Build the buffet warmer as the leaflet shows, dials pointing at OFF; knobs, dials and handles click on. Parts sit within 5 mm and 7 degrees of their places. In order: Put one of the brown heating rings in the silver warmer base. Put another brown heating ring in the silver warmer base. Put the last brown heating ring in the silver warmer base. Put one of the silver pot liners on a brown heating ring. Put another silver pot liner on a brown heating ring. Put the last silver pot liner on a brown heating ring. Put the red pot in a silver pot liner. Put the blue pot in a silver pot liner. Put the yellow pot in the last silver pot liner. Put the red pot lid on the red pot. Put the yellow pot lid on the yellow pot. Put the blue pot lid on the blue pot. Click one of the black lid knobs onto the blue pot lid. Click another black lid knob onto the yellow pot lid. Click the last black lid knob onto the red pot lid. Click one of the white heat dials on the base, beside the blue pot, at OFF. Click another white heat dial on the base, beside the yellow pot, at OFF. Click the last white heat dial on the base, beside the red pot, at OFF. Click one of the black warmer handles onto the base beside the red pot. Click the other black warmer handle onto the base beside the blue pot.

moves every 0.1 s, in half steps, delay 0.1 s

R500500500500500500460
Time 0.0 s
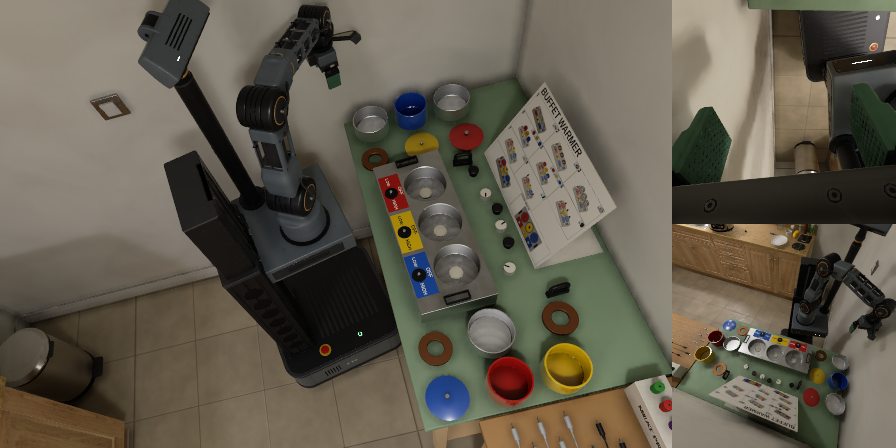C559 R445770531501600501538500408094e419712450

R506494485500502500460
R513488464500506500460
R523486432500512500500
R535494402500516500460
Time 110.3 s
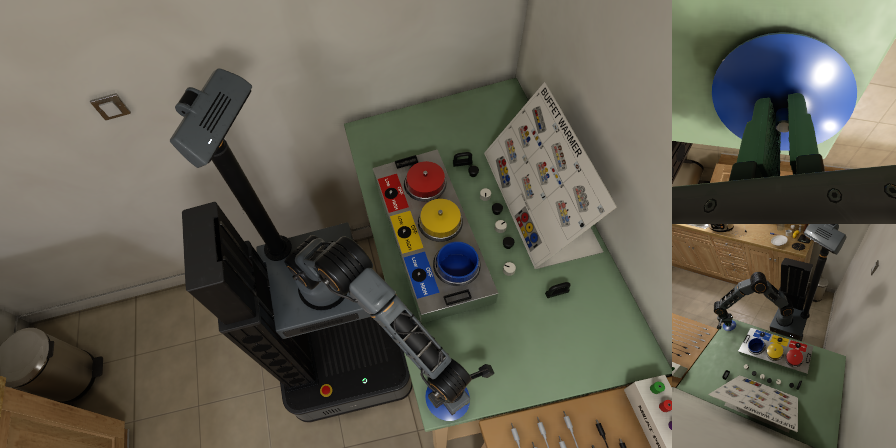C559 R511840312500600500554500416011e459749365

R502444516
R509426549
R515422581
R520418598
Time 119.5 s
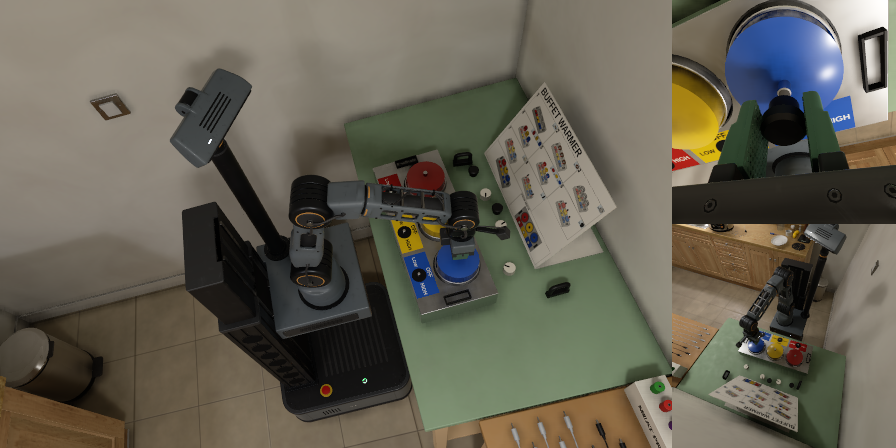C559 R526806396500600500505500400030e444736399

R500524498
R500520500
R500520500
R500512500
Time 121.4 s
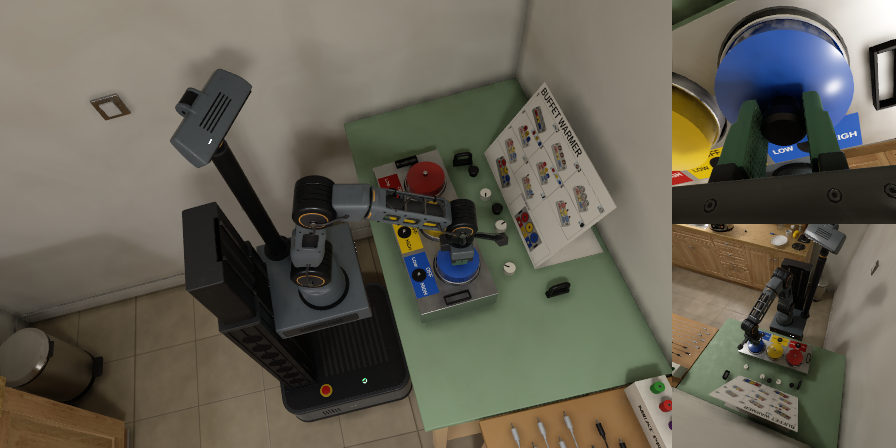C559 R526812396500600500505500400030e445736398

hold
hold
R498500500
R496502501500500500514
hold
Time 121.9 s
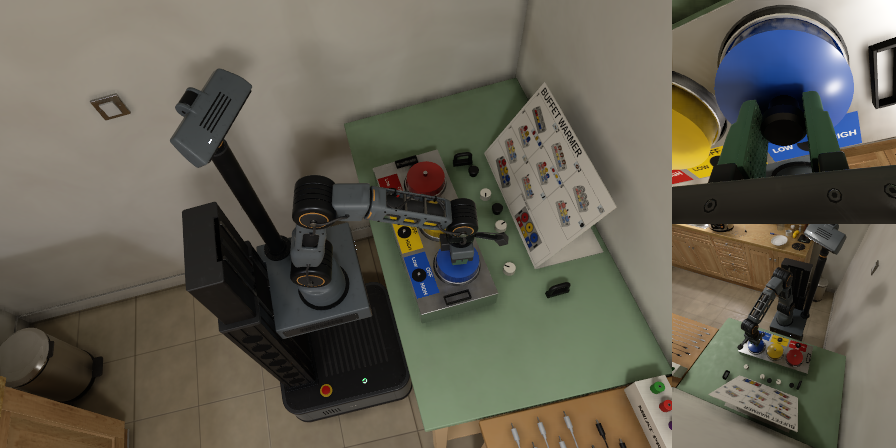C559 R526812396500600500505500400030e445736399

hold
hold
hold
hold
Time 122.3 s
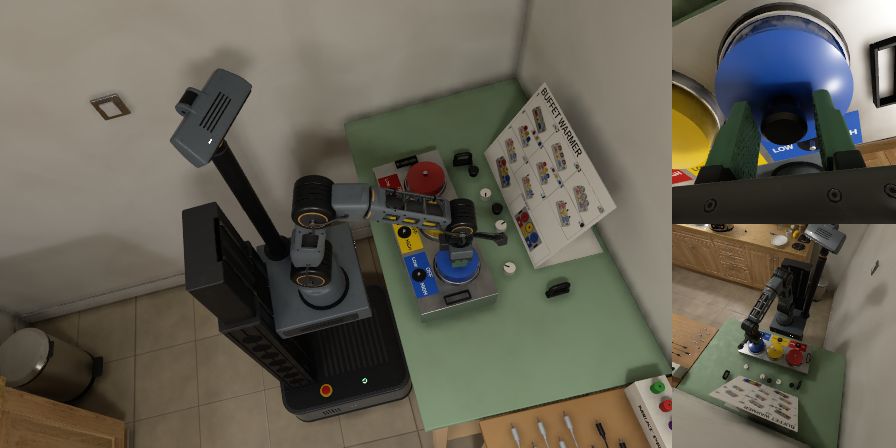C559 R525812396500600500505500400044e445736399

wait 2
R500474500500500500512
R503452506
R527460537
R554482573
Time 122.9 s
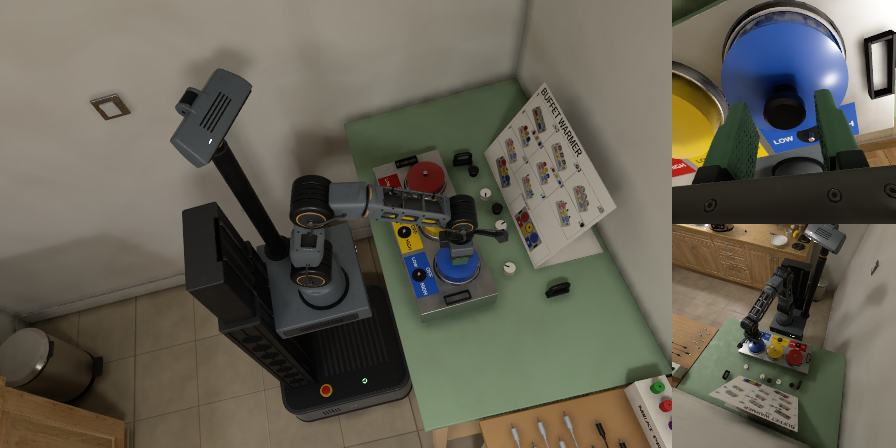C559 R525807397500600500505500400050e444736399

R570496595
R570504599
R568524596
R565548590
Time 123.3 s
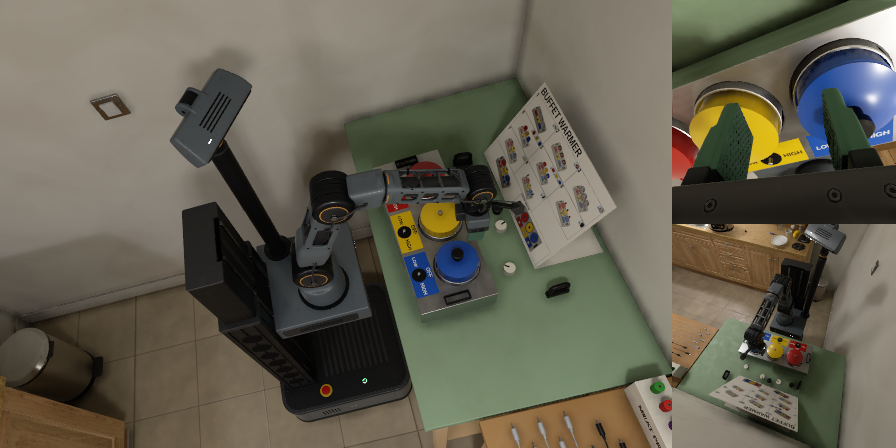C559 R539805415500600500505500400056e457740403

R560566583
R555580575
R552586572
R548580568
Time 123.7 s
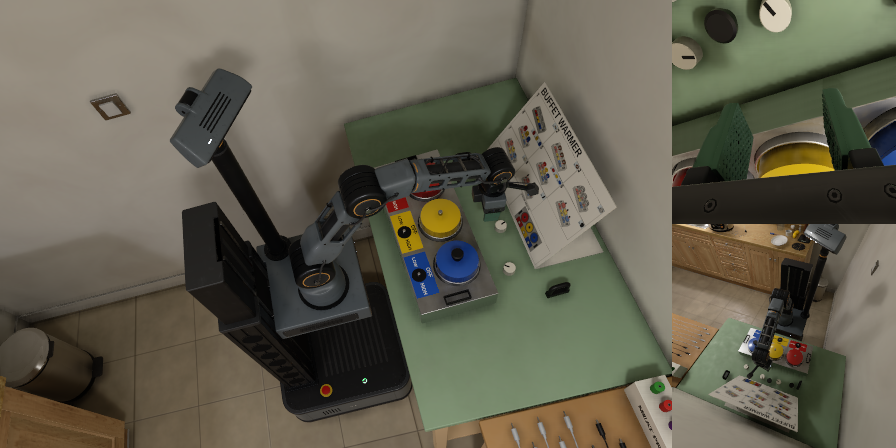C559 R552818433499600500505500400056e472749412

R540566555
R528548539
R515524518
R505508505
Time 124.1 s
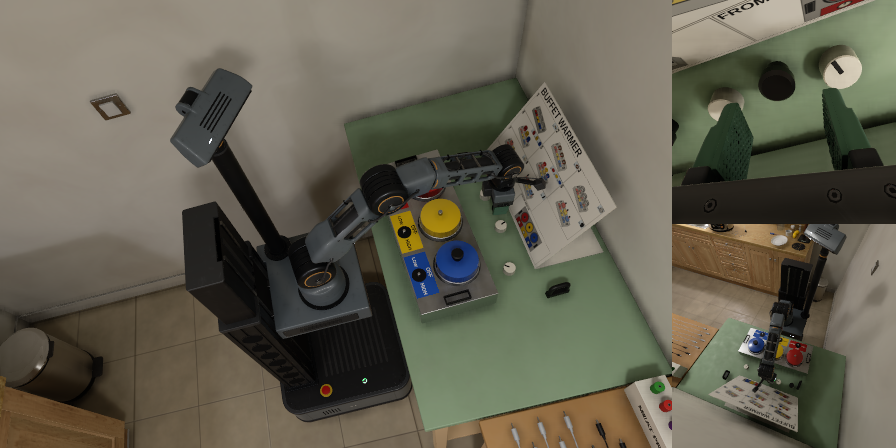C559 R560832446499600500505500400056e483761419

hold
hold
R502514498
R502528498500498500500
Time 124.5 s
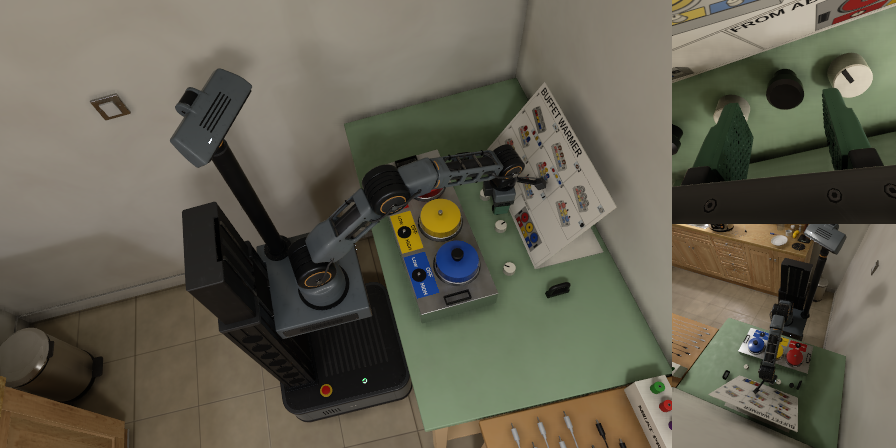C559 R561833446500600500505500400056e484761419

R500534498
R498530500500500500486
R500528500
R500524500
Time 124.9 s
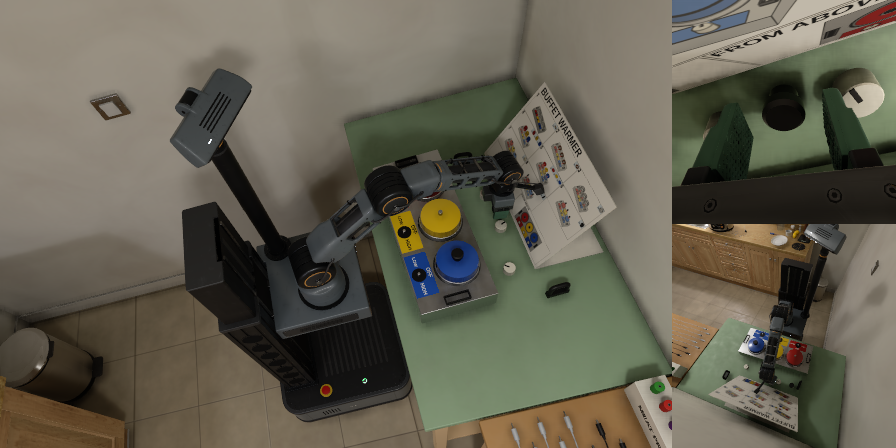C559 R561840446500600500505500400056e485763419

R500514500
hold
R500502500
R500500500500500500460
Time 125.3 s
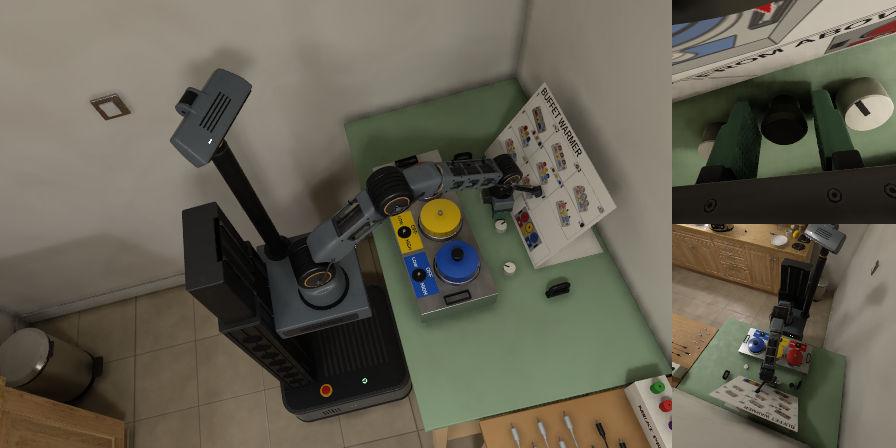C559 R561842446500600500505500400042e486764420

R500500498500500500460
R500500498500500500467
R500500500
hold
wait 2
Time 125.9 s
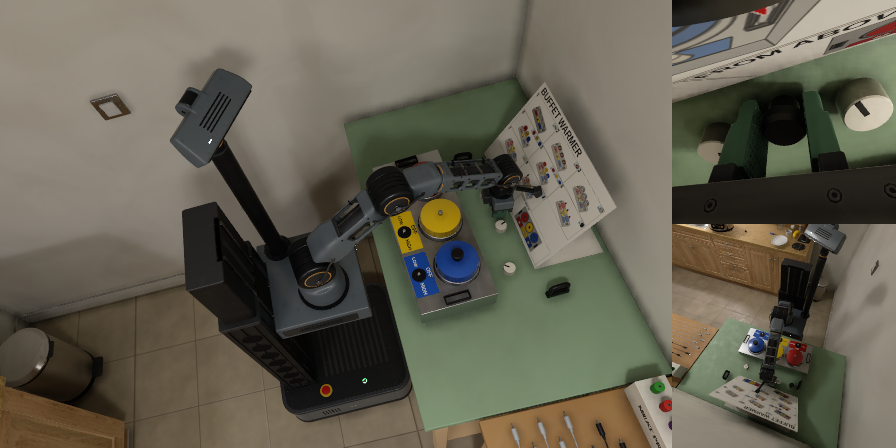C559 R561843446500600500505500400030e486764420

R498474498
R489446495
R462422487
R434414477
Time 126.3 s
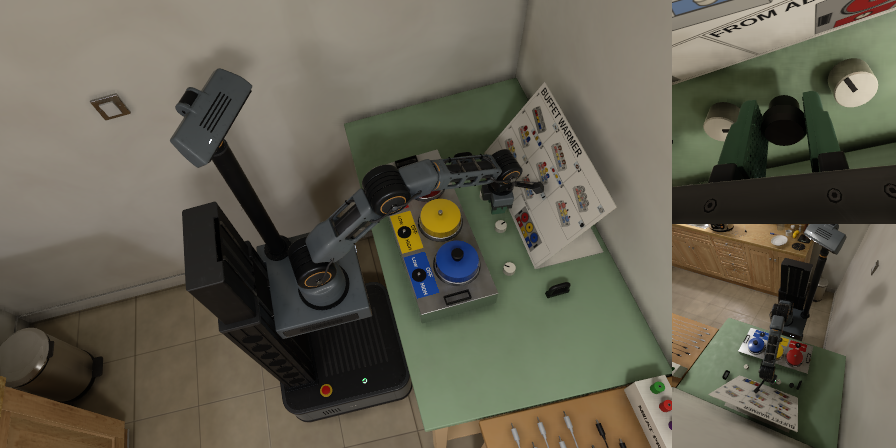C559 R559835445500600500505500400030e484761419

R419408471
R417408469
R417408469
R415408469
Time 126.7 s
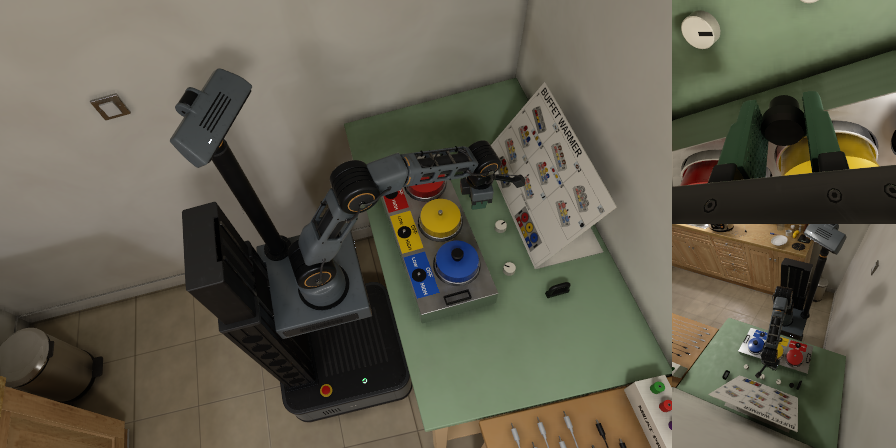C559 R542815439501600500505500400030e467746413

R409422468
R407444466
R424480474
R449510483
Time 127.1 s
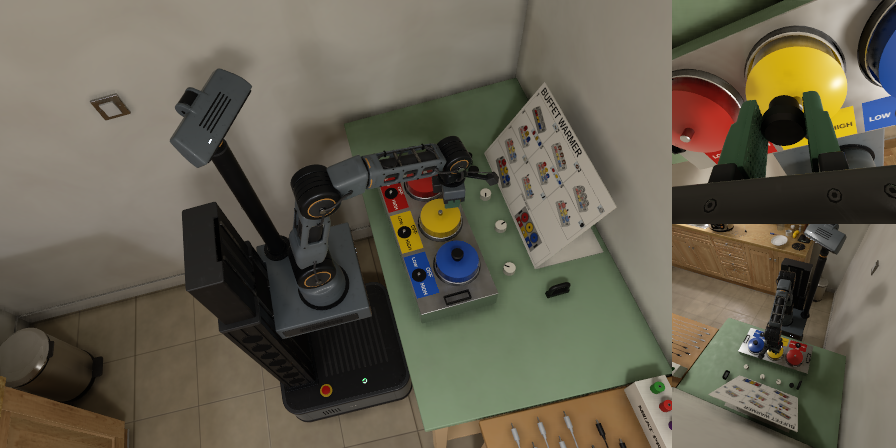C559 R522801432501600500505500400030e446736406

R477516491
hold
hold
hold
R500502500
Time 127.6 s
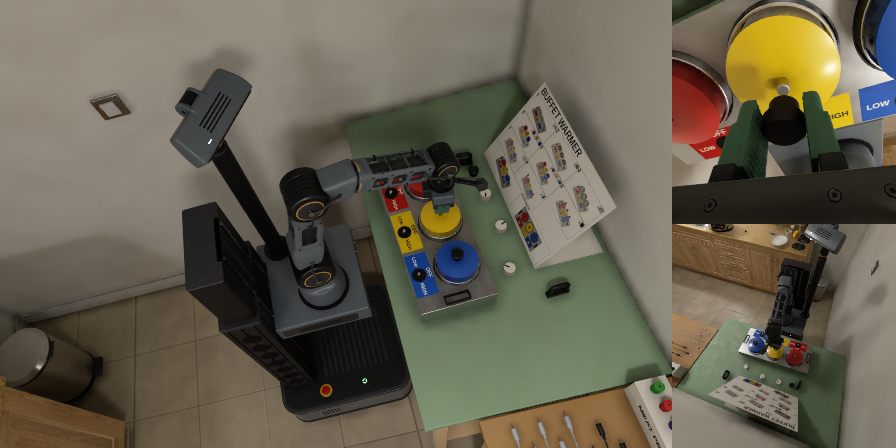C559 R518803430500600500505500400030e440735403

R498518500
R498534500
R500534500
R500524500
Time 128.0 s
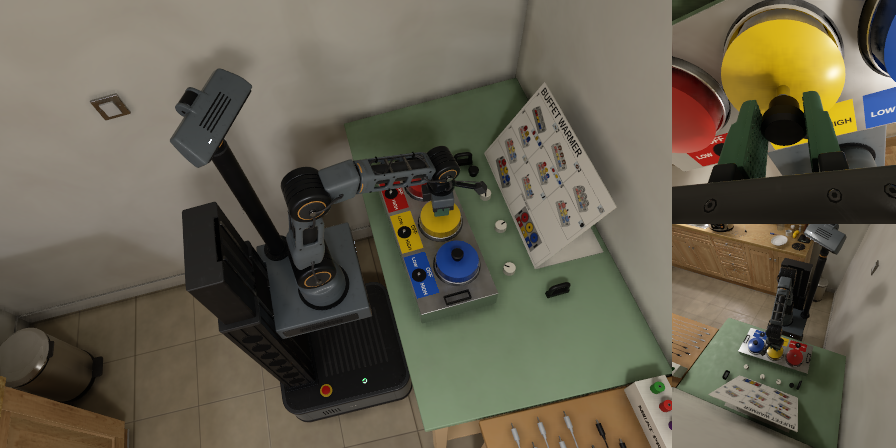C559 R518808430500600500505500400030e441735404

R500520500
R500518500
R500512500
hold
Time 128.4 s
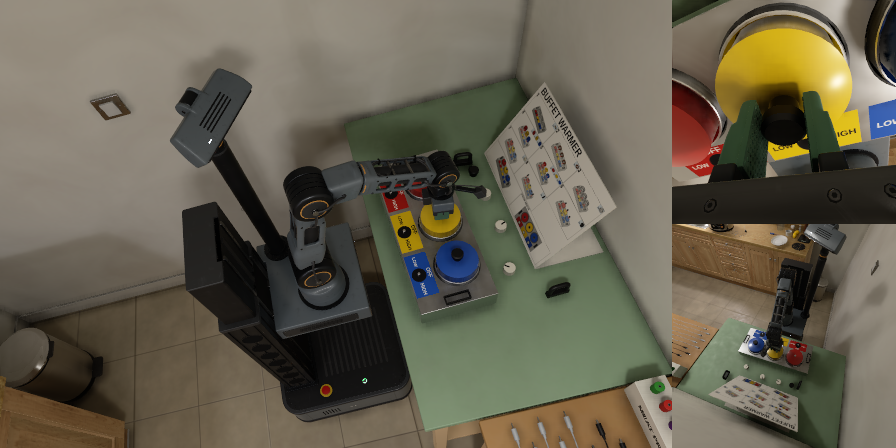C559 R518812430500600500505500400030e442735404

hold
R500510500
R500518500
R498528500
R498534500
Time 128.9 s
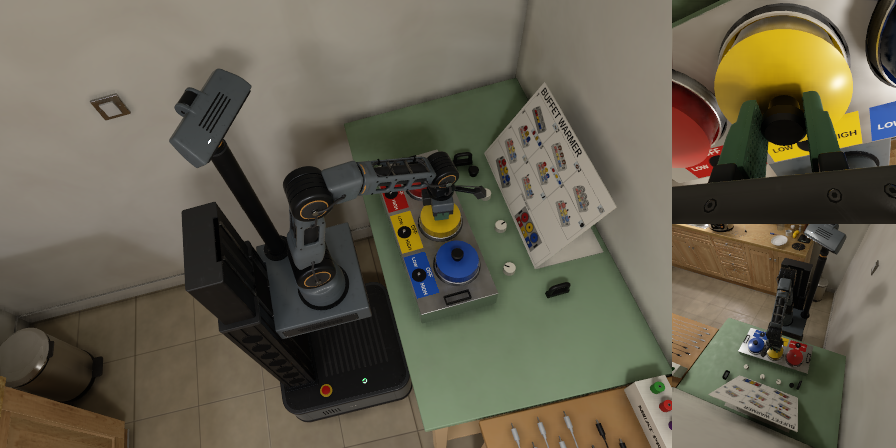C559 R518812430501600500505500400030e442735404

R498534498
hold
R498534498498500502500
hold
hold
